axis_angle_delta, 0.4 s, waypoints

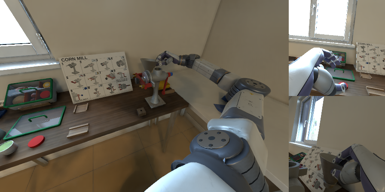R 539 -520 229, 44 74 -52, 69 10 72, 0, tips 16 40 123, 25 53 125, 6 51 126, -10 42 57, -22 42 51. L 440 264 160, 51 -72 -46, -80 -20 -57, 48, tips 15 -15 124, 24 -78 125, 6 -79 126, -10 -40 66, -21 -39 59. Head -40 38. Camera 116 -56 444, 60 -51 -61, -64 -76 0

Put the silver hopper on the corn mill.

right position: -6.3 2.1 8.2; rotation: -0.94 -0.32 -0.12 4.0; gripper: 0.0; thumb: 0.5 3.9 -2.4; index: -0.6 -2.0 -1.1; middle: -0.3 -2.2 -1.4; ring: 0.0 0.1 -0.1; little: 0.1 -0.1 0.1
left position: 0.0 0.0 0.0; gripper: 4.8; thumb: 0.1 0.0 0.0; index: 0.0 0.0 0.0; middle: 0.0 0.0 0.0; ring: 0.0 0.0 0.0; little: 0.1 0.0 -0.1
head: 0.1 0.0
